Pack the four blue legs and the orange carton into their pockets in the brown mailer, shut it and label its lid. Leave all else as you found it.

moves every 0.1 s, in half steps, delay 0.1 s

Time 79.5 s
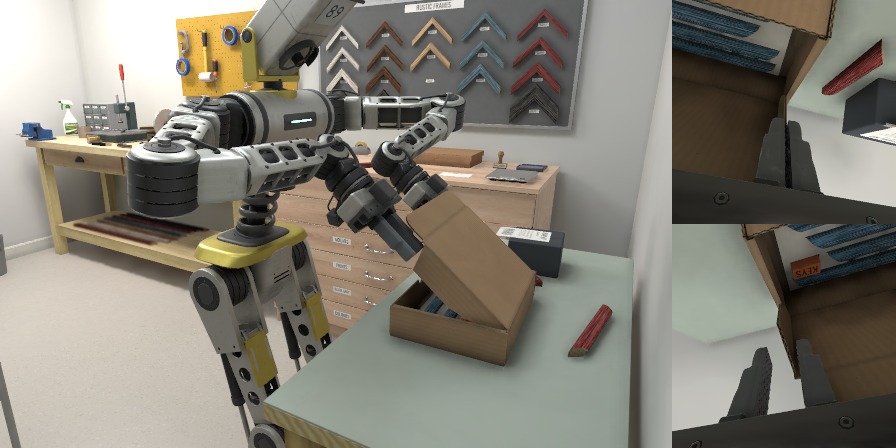C517 R530571424563568463553497585024e444533394 L565579480568562460549503587002e571524557

R483482456509500515500
R499468463508500514500
R515452486509498515500
R527440514511498522510
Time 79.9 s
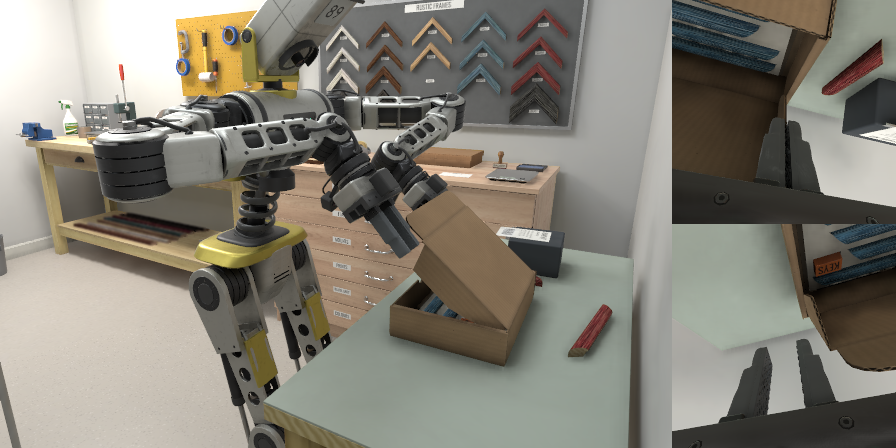C517 R529564417555577469553497585024e440527393 L565579480568562460549503587002e571524557

R535442551515498528500e599456510 Le502500499
R538450582518498534500e620454521
R538460601518498534500e627458536
R533470606518498534500
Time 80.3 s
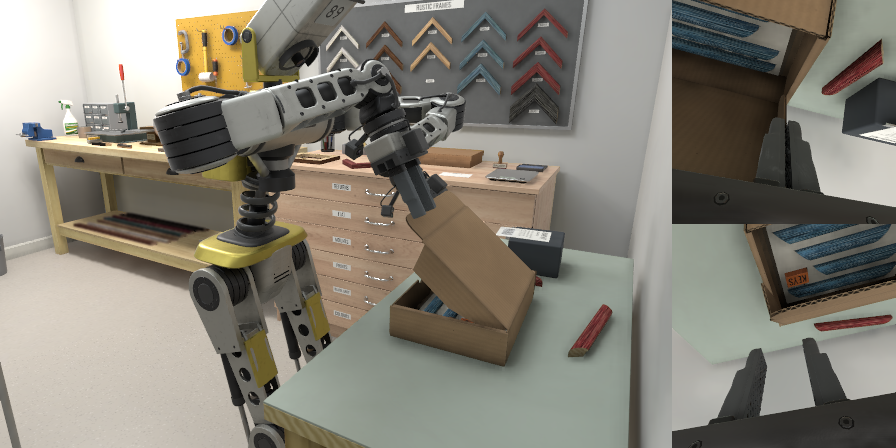C517 R537553433535591480552499585034e464518398 L565579480568562460549502587002e571524556

R529480599518498529500
R525492588514498524500
R518512561510498517500
R510530536506498510500
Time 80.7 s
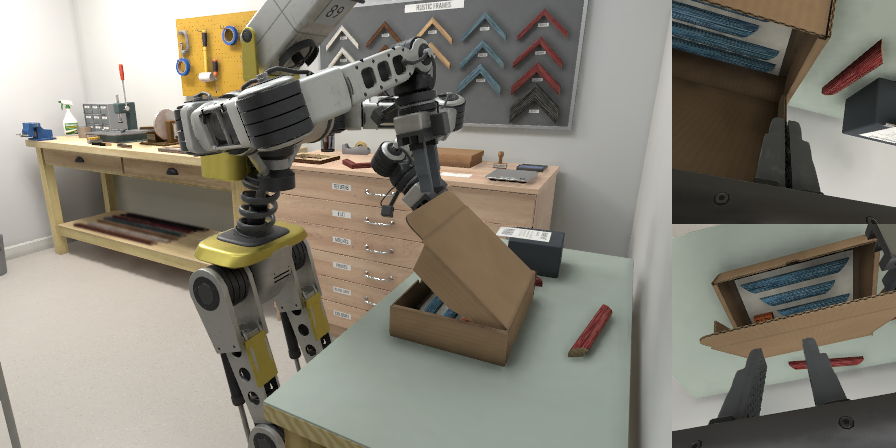C517 R542551452517598490551500586034e483515408 L565579480568562460549502587002e571524556

R499536517
R492532510
R488528507
R486524508
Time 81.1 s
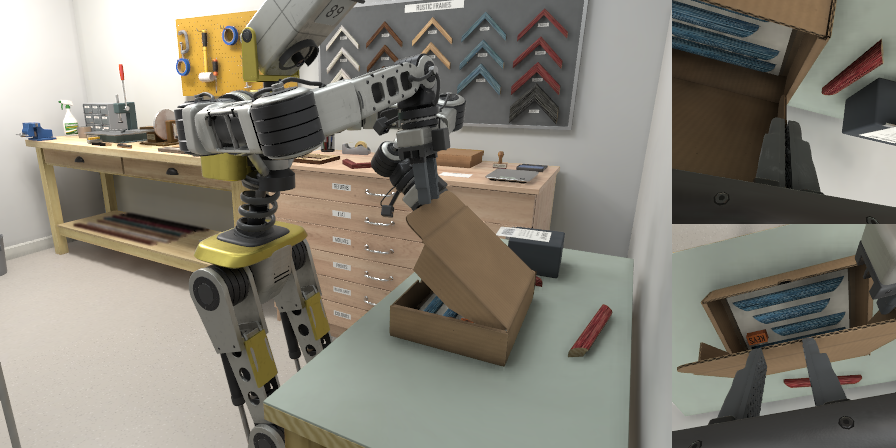C517 R541558455516598492551499586034e484519409 L565579480568562460549503587002e571524556

R487526506498500497500
R489530504496500493500
R492532502495500491500
R496532500495500491500
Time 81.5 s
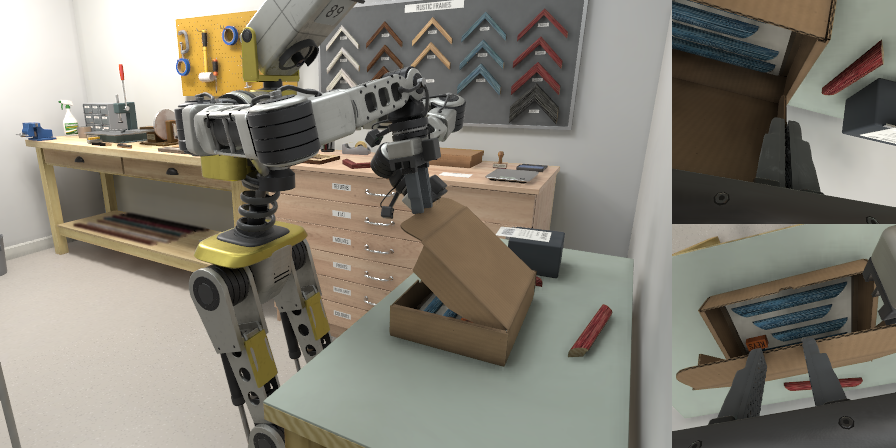C517 R539563456521597489551499586034e483521407 L565579481568561460549502587002e571525556

R497528499496500493500e496508498
R499518498497500495500e497498499
R501502497498500497500e496496498
R501490497498500497500
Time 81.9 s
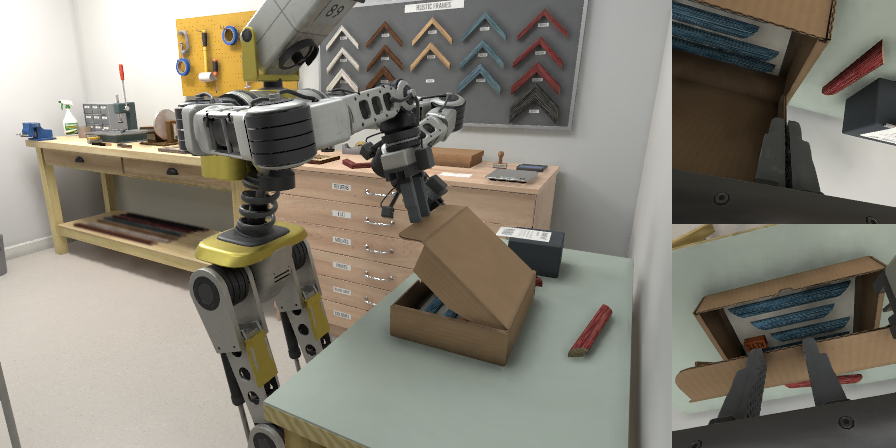C517 R539565456525596486551499586034e482521407 L566579480568561460549503587002e571525556

R501484497
R502484496499500498500
R502492499499500498500
hold
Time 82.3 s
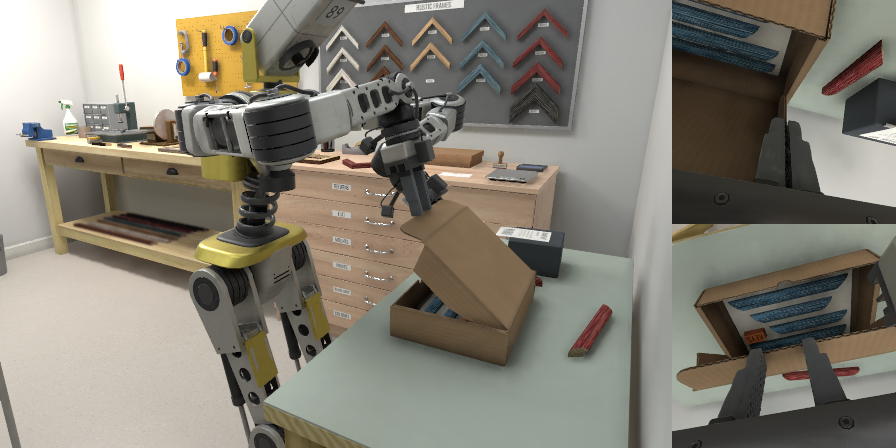C517 R539562456527595485551499586034e482520407 L565579480568562460549503587002e571524556

hold
L500502500500500500522
L498502501
L491498505
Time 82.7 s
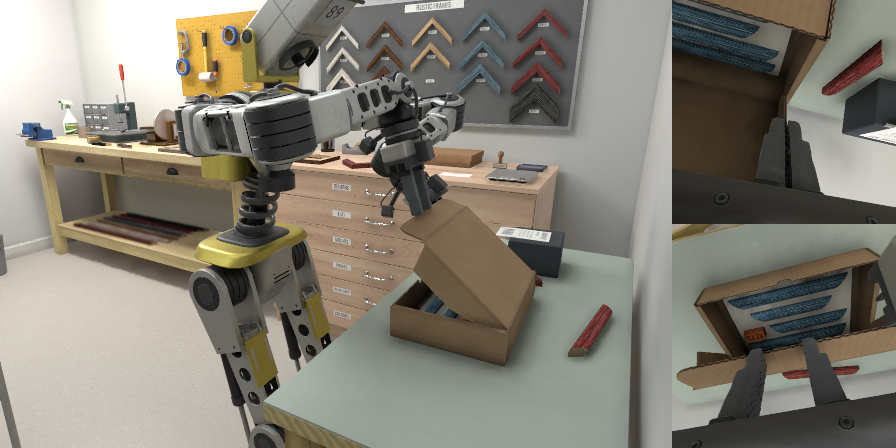C517 R539562456527595485551500586034e482520407 L565579481568562460549502587024e571525556

L485492509
L484488516
L493488523
L508492537501500502500
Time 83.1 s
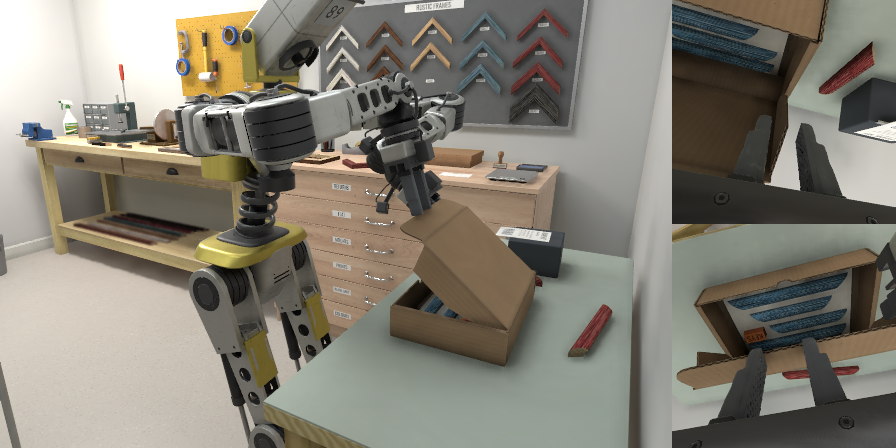C517 R539562456527595485551500586034e482520407 L563577484568562460549503587024e571524558

L522496545503500505500
L533488536504502507500e497478569
L543476516502504508500e494468564
L556470488506512513500e491466552
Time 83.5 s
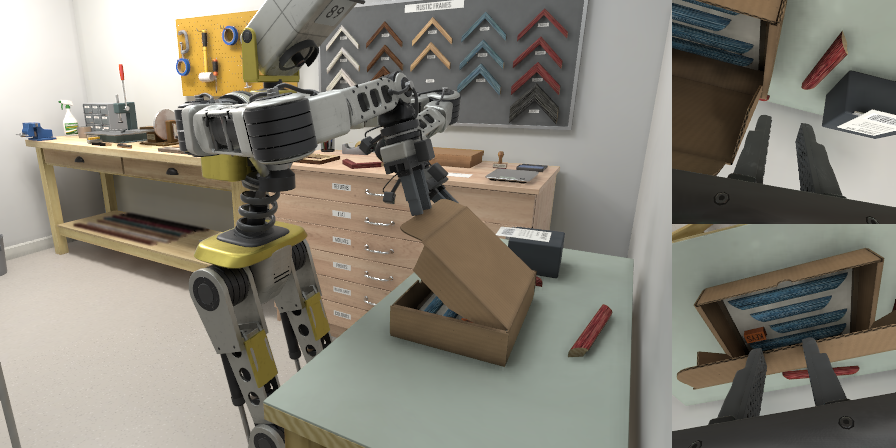C517 R539562456527595485551500586034e482520407 L570574491564566461550503587024e570520573

L564468459507522519500e491466536
R497508502497500495500 L555476429508532528500
R491516505494500490500 L539488409506538534540
R487524506492500484500 L516502395505542535540
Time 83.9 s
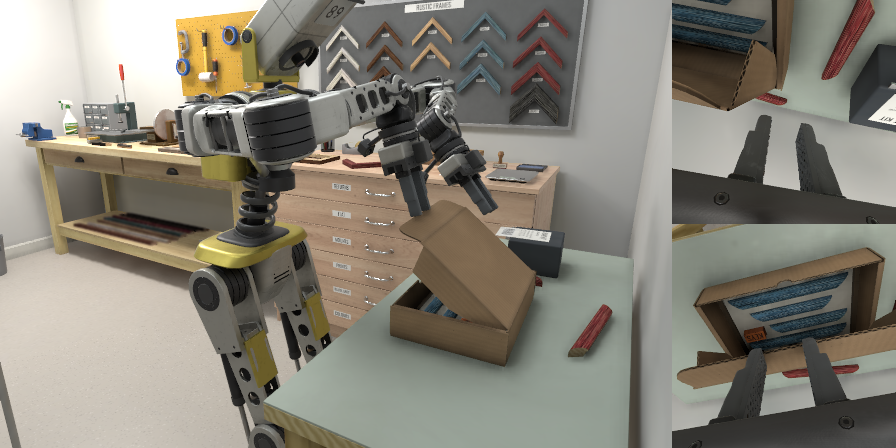C517 R538564457531594482551500586034e482520407 L581569477540579453566510574033e570514573

R485530507490500480500 L497516387503544536540
R486532508489500481500 L482528385502544534540
R486532508490500483500 L473532390501542532537
R488528507491500485500 L470534396499538529500
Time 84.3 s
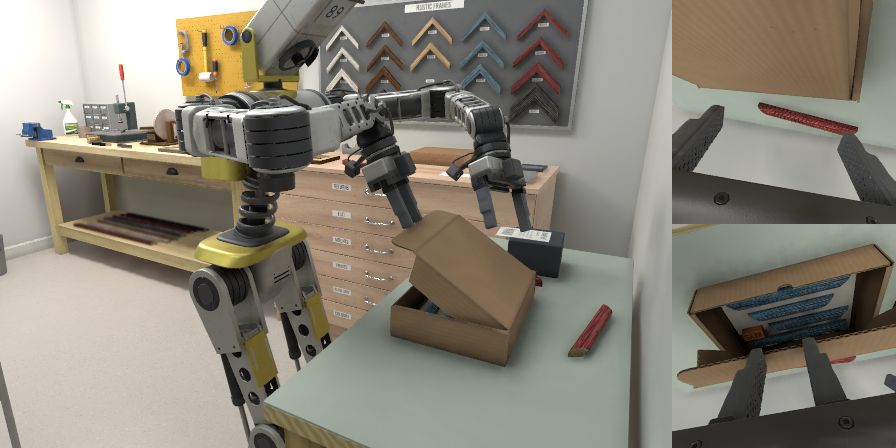C517 R535570459544586475551499586034e481524406 L579573453503585447582529550110e570520553

R490524506491500485500 L471534401498536527500
R493520504493500488500 L474534418498530524500
R497514502495500491500 L479530438499524517500
R498510501495500491500 L485526448497520514500
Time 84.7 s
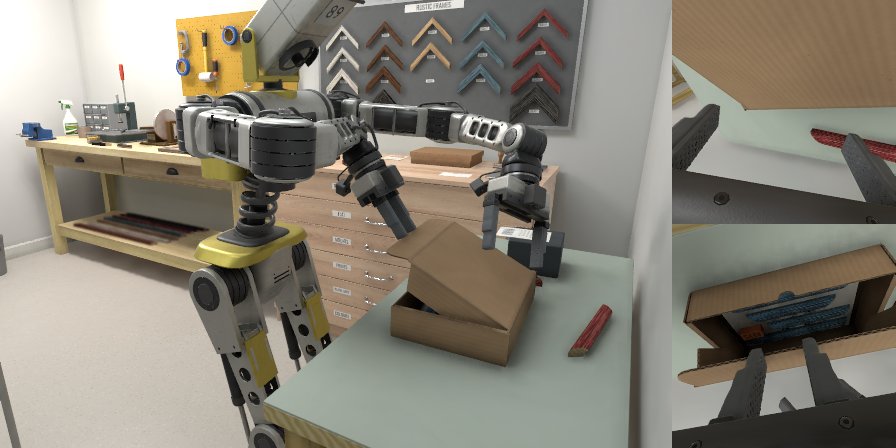C517 R533574460552580470551500586034e483527407 L574579435475582448584544530110e564531531

R498508501496500493500 L487526454498516513500
L491526470498510508500
L495526484498504504500
R500502500500500500500 L501524490499502503500
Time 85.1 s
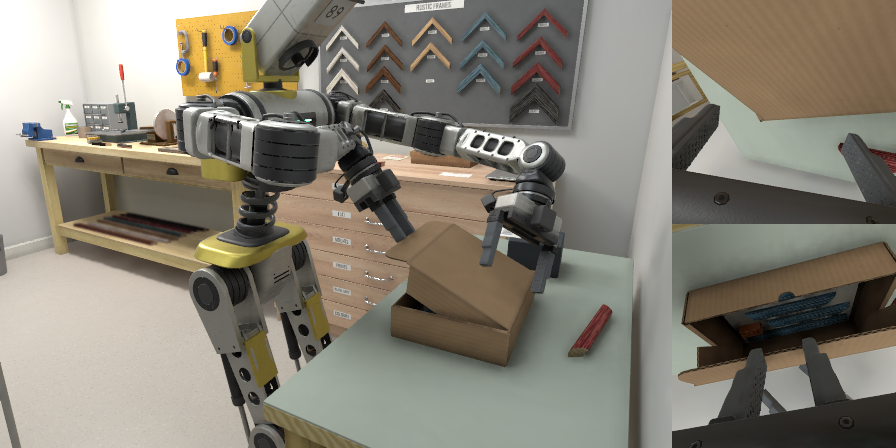C517 R533575460554578468551500586034e483528408 L572585428465579449583551522110e554536517

L500524488501504502500
L497524490
R502500499 L493528500499500498500
L494526506498500497500
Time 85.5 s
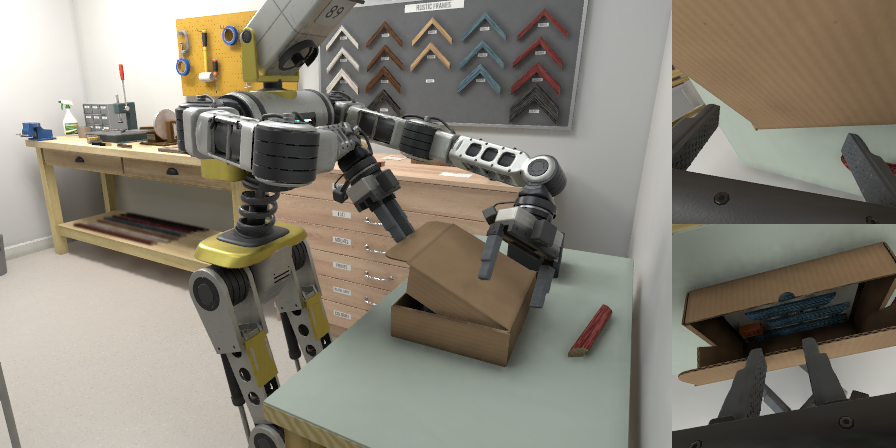C517 R533575460555578469550499586034e483528408 L571589426463578450583552520110e547536509

L492514510498500497500
L486502508498500497500
hold
hold
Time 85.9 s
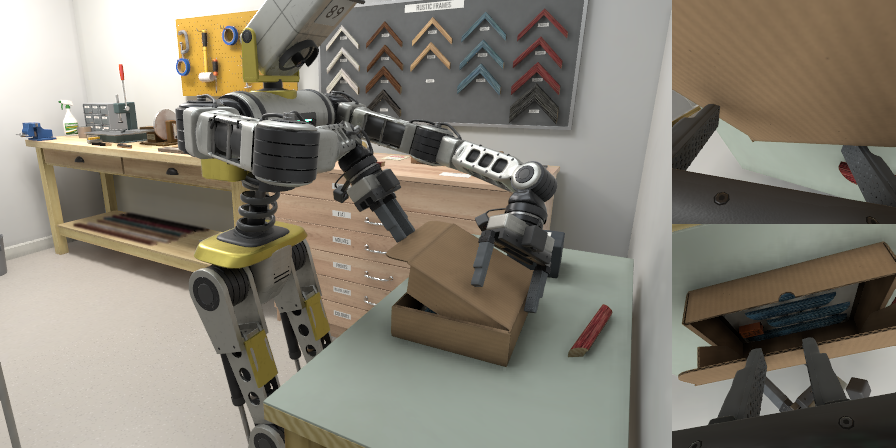C517 R533575460554578469550500586034e483528408 L569592427466579449585550519110e555540519

hold
R502516499496502493500 L496500500500500500500
R502532499492502486500e511518510 L496500500498500497500
R503538498494500487500e505516504 L494502501498500497500
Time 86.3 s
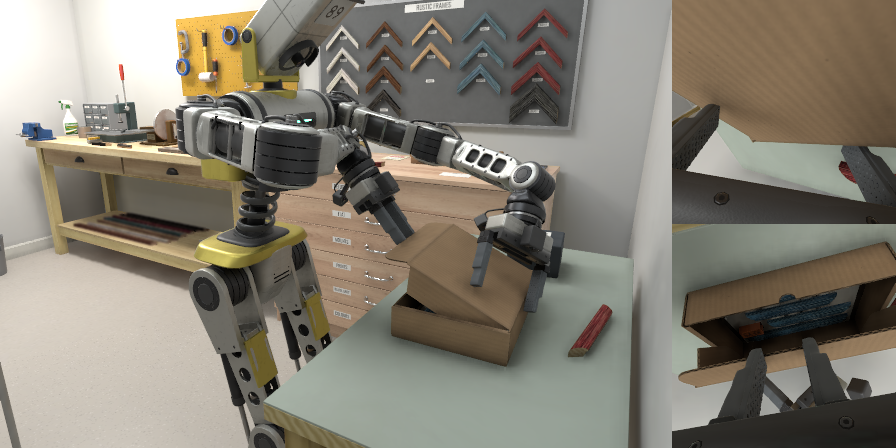C517 R533578460558574466551500586034e484530409 L569592428467579448586548519110e556540521

R509536495e499518503 L494500501498500497500
R515534491501500502500 L494502501498500497500
R522532487505502509500 L494500501498500497500
R526528485509502515500 L491502501498500497500
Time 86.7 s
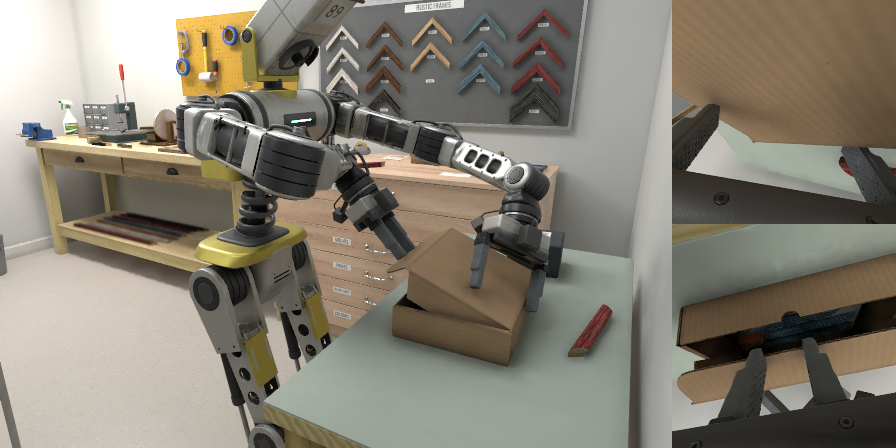C517 R534585459558574467550499586034e484532409 L569593428471579446588545517110e558541523

R526520482512500521500 L491502501497500495500
R526514482513500522500 L492502502496500493500
R527510484514500524500 L492504502497500490500
R521510488513500522500 L494508501494500487500
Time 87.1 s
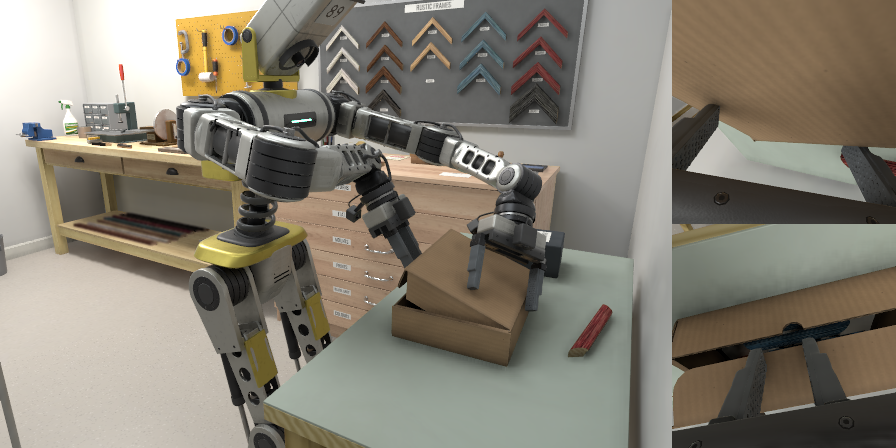C517 R539589457542588476550499587034e481532407 L569593428476578442590540516110e560541528

R514514492511502519500 L494506501493500485500e512494521
R507516496509502515500 L494508501493500485500
R503516498506500510500 L494510501495500484500
R499514498504500507500 L495512503495500484500
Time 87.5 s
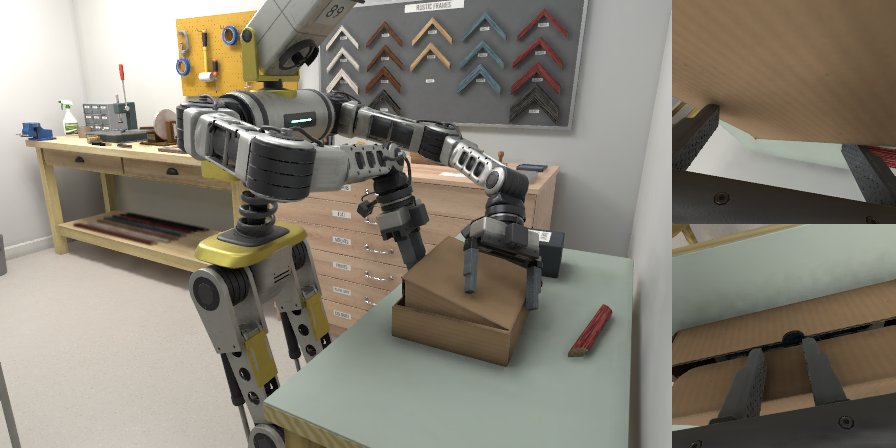C517 R539593456530594483550500586034e481533407 L568593428484575436594531513110e563541532

R496510500504502507500e499500498 L495510503496500486500
R495502503e503494501 L497512502496500486500
R493496504 L497512502495500484500
R484488505 L497512502494500483500
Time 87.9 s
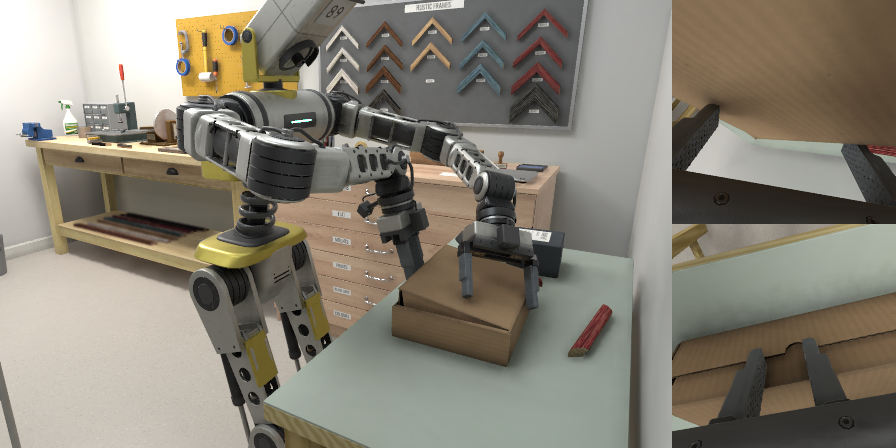C517 R537594457527595485551500586034e482533407 L568594428492573432597522512110e564540536

R477480504 L498514501494500483500e504488507
R470470497 L501514502492500484500
R467464487 L501514502492500484500
R467464473 L501514502495500484500
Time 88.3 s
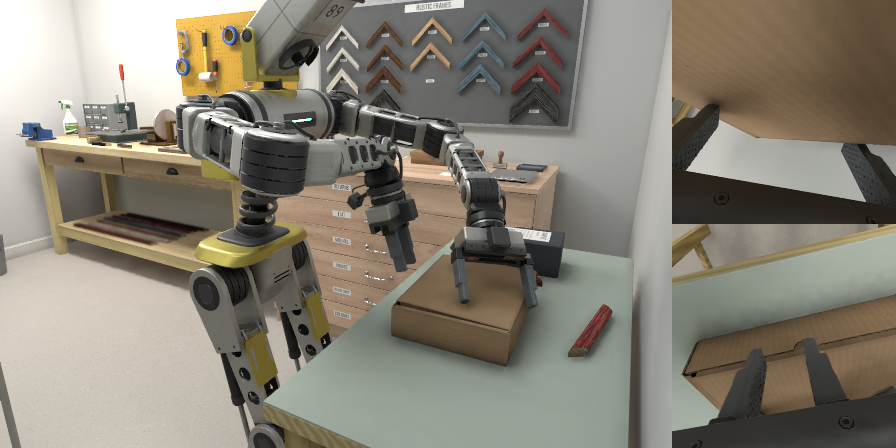C517 R531588457527595485551499586034e478530404 L568595428500568427599511511110e565539538

R471468464 L501514502496500486500
R483480475
R495494491
hold
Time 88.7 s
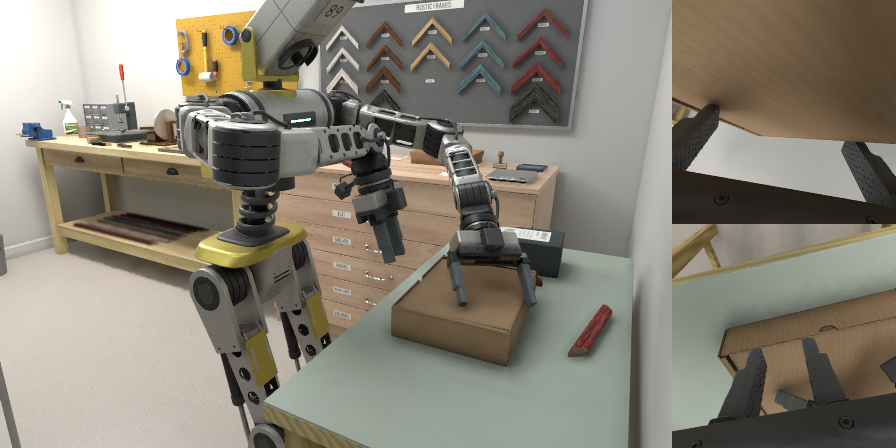C517 R527583452527595485551499586034e471527401 L567595428503565424599507510110e565539539

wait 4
R502502499
hold
hold
R502500499
hold
R504500491501500502500 L504512502506500499500
